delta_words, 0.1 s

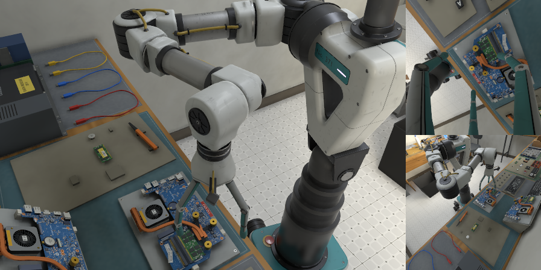R 18 626 420, 0 100 0, -85 0 53, 139, tips 0 -77 204, 65 37 205, -65 38 205. Base. Camera 694, 0 68 74, 100 0 0

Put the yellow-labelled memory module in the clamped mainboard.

R right 0 close 45t500527502i479488502m521488502 B500500500
